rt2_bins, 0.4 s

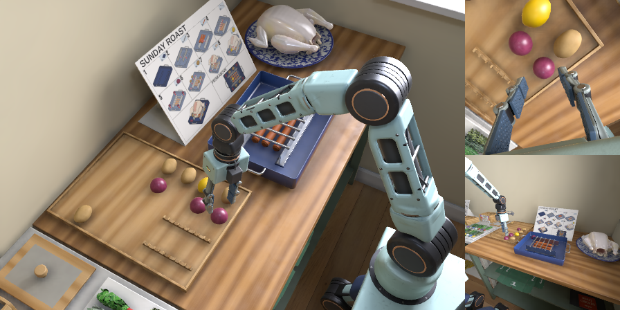R 503 10 89, 6 10 -99, -48 -87 -12, 56. Base. Camera 130 609 1148, 31 -55 -78, -87 -49 0

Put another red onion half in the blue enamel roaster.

0 130 130 95 122 131 128 150 128 128 128
